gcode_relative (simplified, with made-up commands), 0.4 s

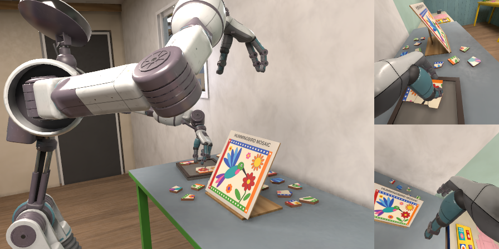R 648 -243 546, 0 0 -100, 100 0 0, 119, tips 21 -14 152, 30 130 154, 6 130 155. L 640 315 81, -33 -13 -93, -41 91 2, 17, tips 22 -31 152, 23 -84 154, 8 -54 91. Base. Camera 221 -1223 538, 23 96 -16, 97 -24 -6

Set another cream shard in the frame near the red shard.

T2 G91 G1 X-16.1 Y-42.7 Z1.1 A1.5 B-2.8 C23.8 S23.2
T2 M100 (thumb) 0.0 4.4 0.5
T2 M100 (index) -0.8 -5.4 1.1
T2 M100 (middle) -0.1 -0.4 1.6
